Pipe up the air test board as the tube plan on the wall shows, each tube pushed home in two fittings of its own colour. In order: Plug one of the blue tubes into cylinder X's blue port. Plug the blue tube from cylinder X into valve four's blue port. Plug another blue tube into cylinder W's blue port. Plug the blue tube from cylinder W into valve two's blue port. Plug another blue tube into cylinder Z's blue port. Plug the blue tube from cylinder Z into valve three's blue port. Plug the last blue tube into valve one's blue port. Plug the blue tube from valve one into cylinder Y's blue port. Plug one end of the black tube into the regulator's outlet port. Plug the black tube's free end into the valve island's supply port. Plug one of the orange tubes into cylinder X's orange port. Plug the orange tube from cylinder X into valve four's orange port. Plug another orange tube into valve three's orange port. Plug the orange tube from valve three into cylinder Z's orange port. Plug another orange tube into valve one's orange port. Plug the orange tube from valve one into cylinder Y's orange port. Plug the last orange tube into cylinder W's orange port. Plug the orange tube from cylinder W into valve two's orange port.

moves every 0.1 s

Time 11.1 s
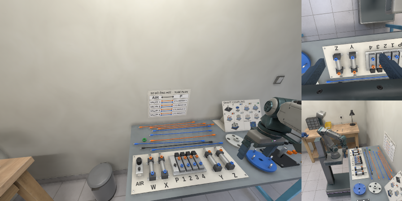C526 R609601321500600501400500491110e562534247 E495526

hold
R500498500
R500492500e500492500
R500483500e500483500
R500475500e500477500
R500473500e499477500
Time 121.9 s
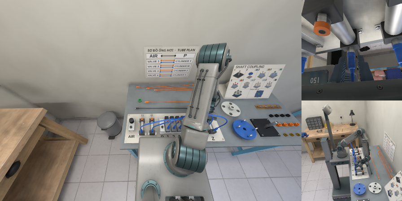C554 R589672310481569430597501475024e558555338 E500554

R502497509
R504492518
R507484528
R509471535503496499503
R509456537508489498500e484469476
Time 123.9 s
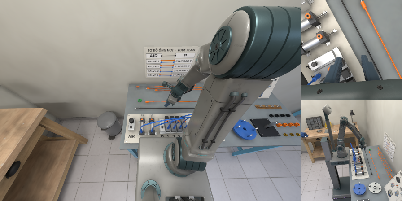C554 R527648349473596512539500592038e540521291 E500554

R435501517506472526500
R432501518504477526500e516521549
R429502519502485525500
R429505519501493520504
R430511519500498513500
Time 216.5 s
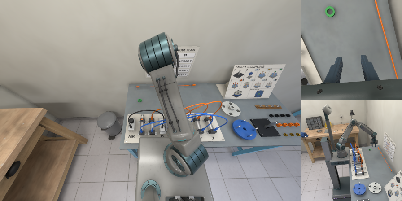C554 R509648395480598506523499597037e505541319 E500554

R430502536505500524504e505514521
R430502536505501524500
R432506537506501524500
R434512538506500525500
R444526539506500523504
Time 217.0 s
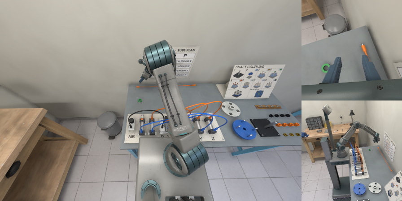C554 R475651413444581514523499597045e507551331 E500554

R459542538504500520500
R475552533503501514500e505555539
R490553526502501508500e503552532
R498543518
R502531511
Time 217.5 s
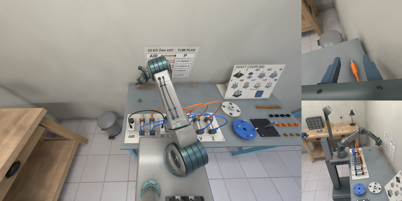C554 R465673426432571517523499597045e509574348 E500554

R502518506
R502508503
hold
hold
hold
R500507499500500500480
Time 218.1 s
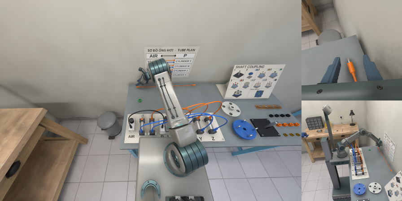C554 R466677427431571517524499597045e509578350 E500554

R500514498
R500522498
R500525498
R500522499500499501500
R500517499
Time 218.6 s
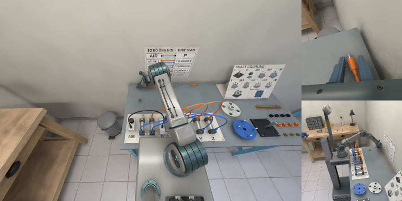C554 R465686426431571517523499597025e510585352 E500554

R500508500500500500500
R500503500500500500475
R500500500500500500500
hold
hold
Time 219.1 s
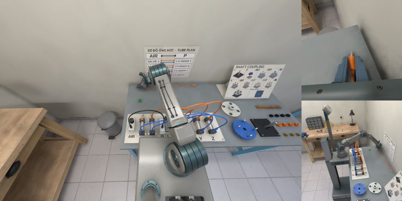C554 R465688427431570517523499597013e510586353 E500554

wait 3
R501499500
R501496500
R500491498
R500485495
R500474490499501498500e493473488
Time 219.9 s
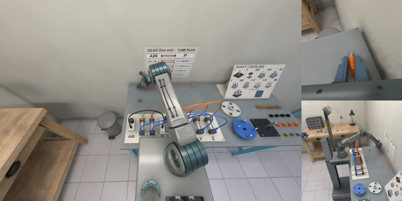C554 R466684425431570517523500597013e510583352 E500554

R500463486498502495500e487461479
R499455479496506487500
R500456473494510479500
R501462467492512474500
R502471463490513473500
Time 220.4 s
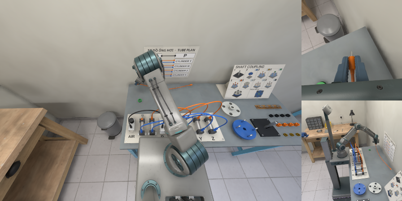C554 R466665413456588517536500593013e497561335 E500554

R502481459488513473500
R502488455487514473500
R503495449486514473500e452506458
R504499445485514474500e456512462
R504501443484513475500e462517469
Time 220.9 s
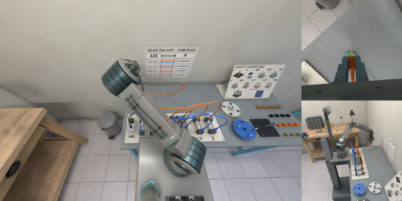C554 R467660391496600502555500584013e475559313 E500554

R504502443482513475500
R504502443481513476500
R505502443480514477500
R507503443479514479500
R509503443479513480500
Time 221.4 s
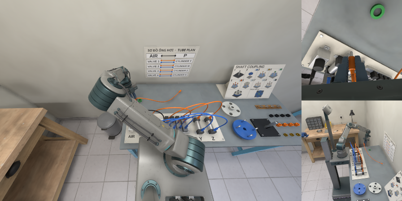C554 R470661361532588464574500567012e463567305 E500554

R515505441479512482500
R522507440481510485500
R526508446488507491500e492502486
R526508456494503496500
R520506469
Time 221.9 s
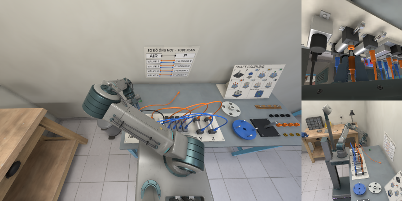C554 R480664335540571443582500558012e459570299 E500554

R514504482
R507502493
hold
R500500499
hold
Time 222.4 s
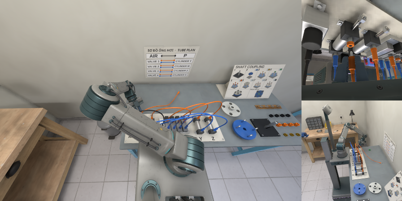C554 R483665331541571443581500558012e459568297 E500554

hold
hold
hold
R501503500500500499500
R501505499499500499500
R501507499498500499500
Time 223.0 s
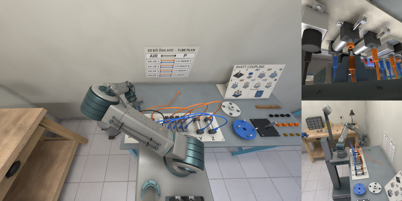C554 R483666331541570442581500558012e458569297 E500554

R500506500
R500505500
R500505500
R501506500
R501507500
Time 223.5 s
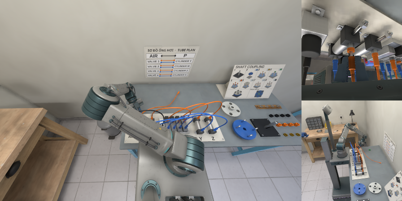C554 R483669331542569441581500558013e458572298 E500554

R500507500
R500509500
R500511500
R501513500501500500500
R501514499
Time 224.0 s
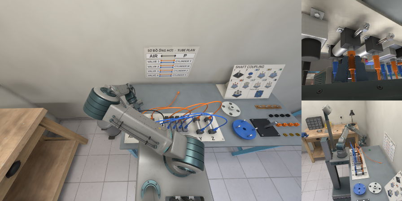C554 R483671331542568440582501558012e457574300 E500554

R501516499
hold
hold
R501507500
R500503500
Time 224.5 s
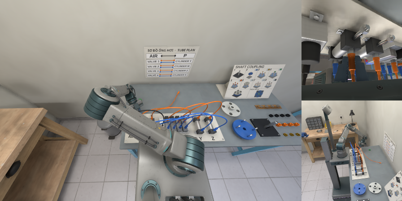C554 R483672331542568440582500558012e456575300 E500554

R500501501
R500499501
hold
hold
R500499501501500501512
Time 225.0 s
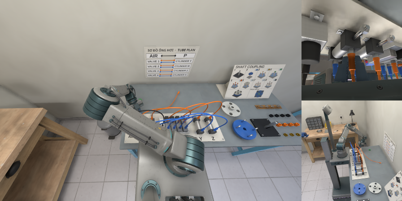C554 R483672331542569441581500558012e457574299 E500554

hold
hold
hold
R498499502
R495497507
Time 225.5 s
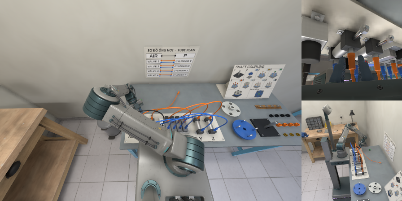C554 R483672332541570441581500558024e457573299 E500554

R490491515
R484484524
R480471529502500501503
R479457531505500503500
R490450532511500507500
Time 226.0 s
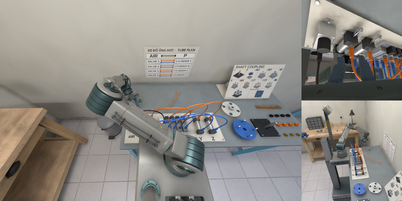C554 R474658344540573445581500558027e460571302 E500554

R508454537517500513500
R530468540521500516504
R547485540522500516500e529462497
R557498537521503514500
R559503536520507513500
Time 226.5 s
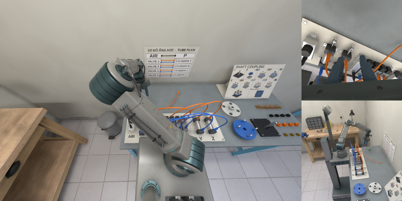C554 R489647362520594471582500557031e473552301 E500554

R560503536521514512503
R561502536521520511500
R561502536522523510500
R561502537523525508500
R562502537524526506504
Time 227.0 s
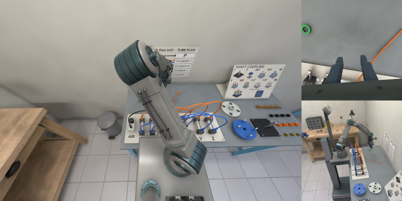C554 R523649382497600509597500522039e490542309 E500554

R563501537524526504500e528494517
R564502538525526501500
R564502539526527499500
R557504535524525498505
R544507526520520497500
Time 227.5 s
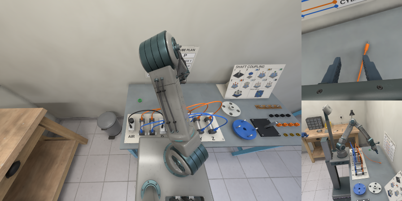C554 R553650399510587547598501478043e506540319 E500554

R531511519515517496500e506510517
R525514516513516495500e476529522
R523525516513517494500e449556531
R521537516514518494503e440576534
R515545512512515495500e451580531
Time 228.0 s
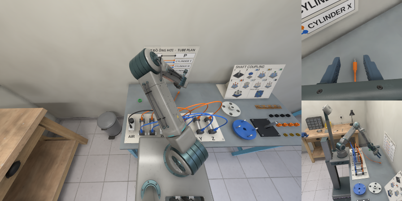C554 R567663406534574559587500450046e495558331 E500554

R508546507507509497500e466569523
R502539503e480551515
R500528501e489533509
R499515500e495517504
R499506500e499506502
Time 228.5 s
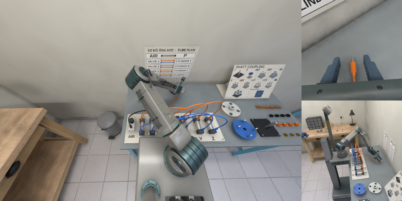C554 R568677407538571560584501446046e485581339 E500554

hold
hold
hold
R500506500500500500476
R501513500
R501521500500501500500
